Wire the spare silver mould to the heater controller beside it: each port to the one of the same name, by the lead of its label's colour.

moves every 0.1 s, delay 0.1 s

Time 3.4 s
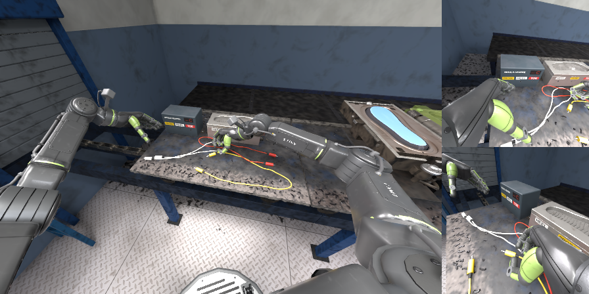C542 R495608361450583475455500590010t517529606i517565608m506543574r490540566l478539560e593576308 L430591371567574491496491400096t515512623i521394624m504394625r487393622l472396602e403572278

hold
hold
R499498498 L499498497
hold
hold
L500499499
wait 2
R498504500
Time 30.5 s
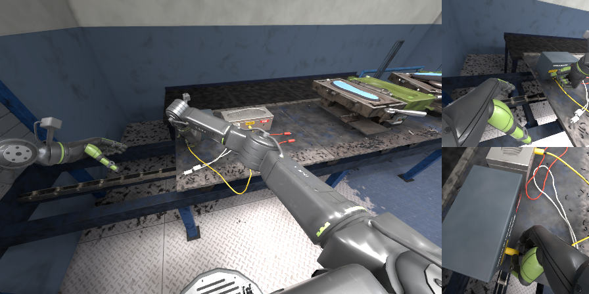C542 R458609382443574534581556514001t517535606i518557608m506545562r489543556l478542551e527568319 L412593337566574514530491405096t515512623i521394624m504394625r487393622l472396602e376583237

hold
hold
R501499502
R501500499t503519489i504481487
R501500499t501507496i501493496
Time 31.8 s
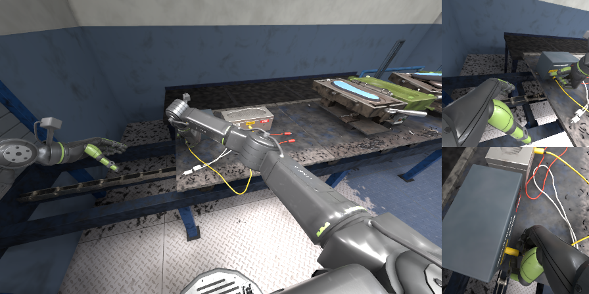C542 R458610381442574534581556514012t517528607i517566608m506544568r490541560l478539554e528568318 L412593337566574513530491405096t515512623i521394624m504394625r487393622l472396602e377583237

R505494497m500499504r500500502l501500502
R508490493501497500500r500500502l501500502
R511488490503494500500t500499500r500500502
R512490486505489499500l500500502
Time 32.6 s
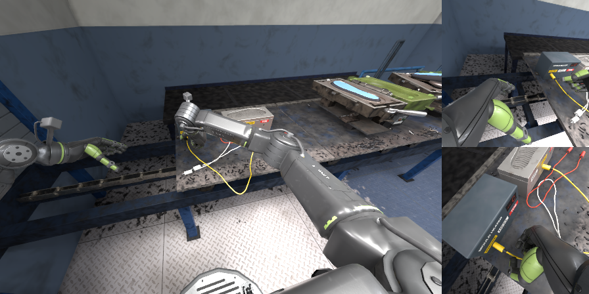C542 R464604372437572527576552539010t517529607i518565608m507543574r490541565l478539559e545571322 L412593337566574513530491405096t515512623i521394624m504394625r487393622l472396602e377583237

R505499479510474497500
R505500479510474497500e528506498
R505500479510474498500e527506497
R505499480510474498500
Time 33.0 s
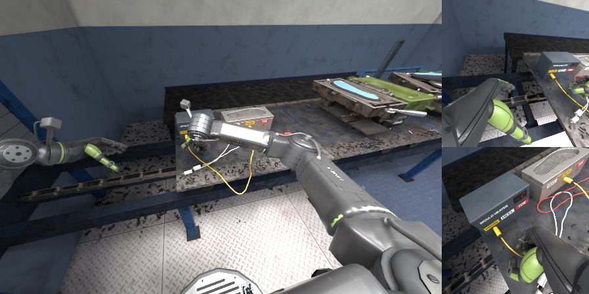C542 R466604363432572513556540573010t517529607i518565608m507544574r490540566l478539560e558573322 L412593337566574513530491405096t515512623i521394624m504394625r487393622l472396602e376583237

R505499480510475497500
R504499480509475497500
R504499479509474497500
R504499480510474498500
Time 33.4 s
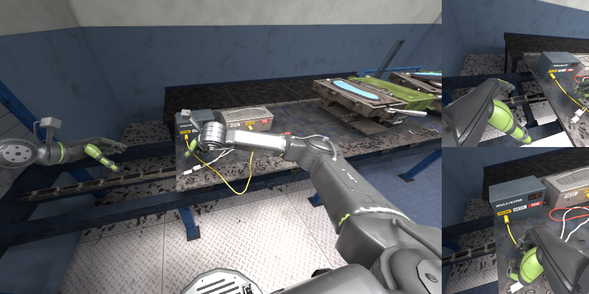C542 R468603352434575496521523595010t517529607i518565608m507544574r490540566l478539560e569573320 L412593337566574513530491405096t515512623i521394624m504394625r487393622l472396602e376583237

R504500480510474498500
R505504480509475498500
R505509480509476498500
R504514482508479498500
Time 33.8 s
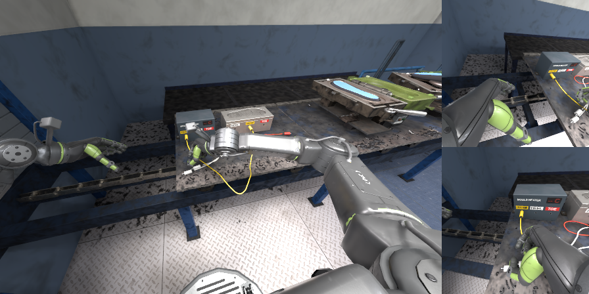C542 R469604344440578485488510599010t517529607i518565608m507544574r490540566l478539560e578573318 L412593337566574513530491405096t515512623i521394624m504394625r487393622l472396602e376583237

R504516484507482498500
R503514489505488499500
R503510493503493499500
R502505497
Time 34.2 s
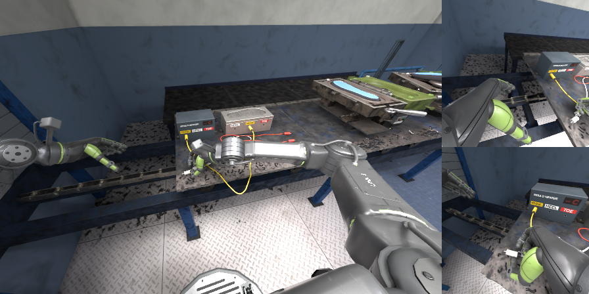C542 R471611336447582478462500592010t517529607i518565608m507544574r490540566l478539560e583574316 L412593337566574513530491405096t515512623i521394624m504394625r487393622l472396602e376583237

R501501500500499500500
hold
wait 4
R500500501
hold
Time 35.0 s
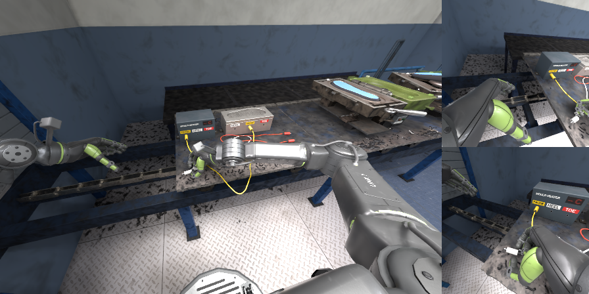C542 R471612336448582478460499592010t517529607i518565608m507544574r490540566l478539560e584574315 L412593337566574513530491405096t515512623i521394624m504394625r487393622l472396602e376583237

hold
hold
R499503502
R497506504500499500500
R495510505
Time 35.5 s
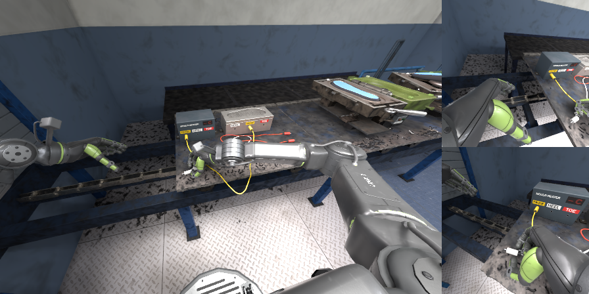C542 R471612336448582478460499592010t517529607i518565608m507544574r490540566l478539560e583574316 L412593337566574513530491405096t515512623i521394624m504394625r487393622l472396602e376583237

R494511506
R496511504
R499511502
R501513499
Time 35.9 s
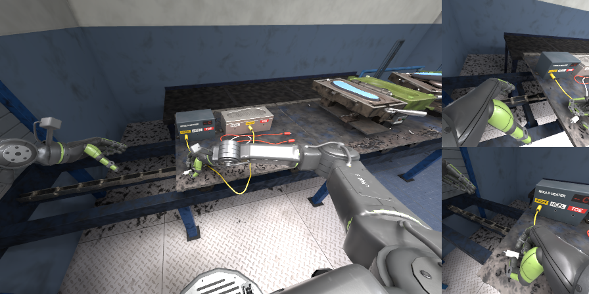C542 R468615338448582477459499591010t517529607i518565608m507544574r490540565l478539560e580576316 L412593337566574513530491405096t515512623i521394624m504394625r487393622l472396602e376583237

R502514498t500505499i500495500
R502514498
Rt500505500
Ri501495500
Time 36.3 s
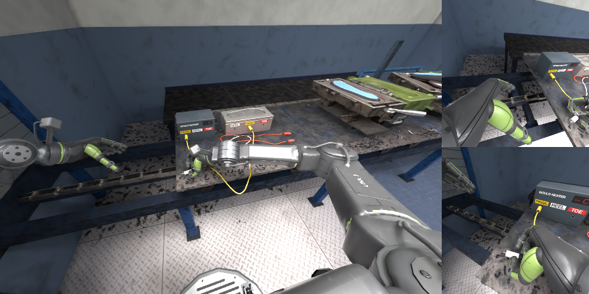C542 R468616339448583479459497591006t517532606i518561608m507544574r490540564l478539560e580576317 L412593337566574514530491405096t515512623i521394624m504394625r487393622l472396602e376583237

Ri501495500
Rt500496500i501495500
Rt500499499i500499499
Rt501505497i501496497m500500499r500500501l501500499
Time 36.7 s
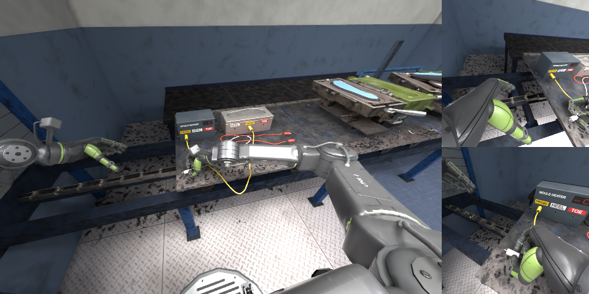C542 R468616340449583480459497591002t517533607i519557608m507544574r490540564l478539560e580576317 L412593337566574514530491405096t515512623i521394624m504394625r487393622l472396602e376583237

Rt501510496i501493496m500500497r500501499l501500497
Rt501512495i502491495r500501497
Rm500500497
R502512498i501490495m500500497r500501497l501501497
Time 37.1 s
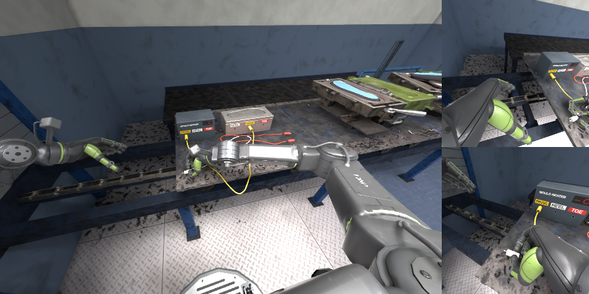C542 R468616339449583479458497591001t518533606i519556607m507544572r490541562l479539557e580576317 L412593337566574514530491405096t515512623i521394624m504394625r487393622l472396602e376583237

R502509498497501500500t500507497i499496500m500500497r500501498
R502504499496503500500t500503499i499499501m500500497r500501498l501501498
R503499501496505501500t499500501i499501503m500500497l500501498
R503494505495510502500t500501500i500500502m500500499r500500501l500500499
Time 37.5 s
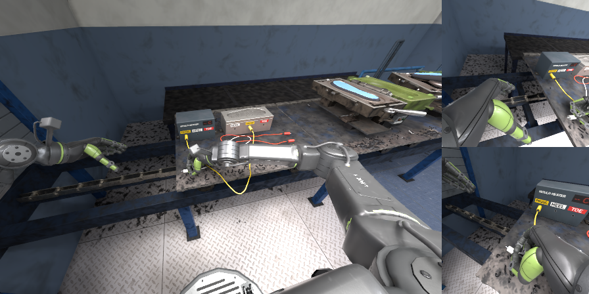C542 R468616339448583478460499592000t518539604i520550604m507544568r490542559l479540554e580576317 L412593337566574514530491405096t515512623i521394624m504394625r487393622l472396602e376583237

R503489508493516502500t500502499i500499501r500499502l500500501
R503488510492521502500t500504499i500497500m500500501
R504491512491525502500t500504498i500497499
R504493513490526502500t501505498i501496498l500500499
